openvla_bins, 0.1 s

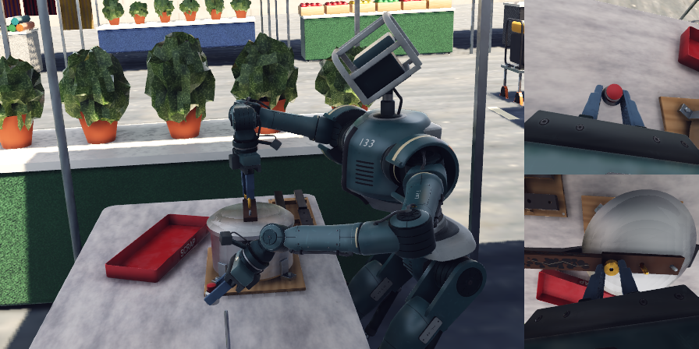R -37 51 1835, 5 95 30, 32 27 -91, 24. L -115 276 1537, -71 65 28, 9 -30 95, 31. Base. Camera 793, -5 -95 -30

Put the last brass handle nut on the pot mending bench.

128 127 128 125 87 115 1 128 128 128 128 128 128 0 128 128 128
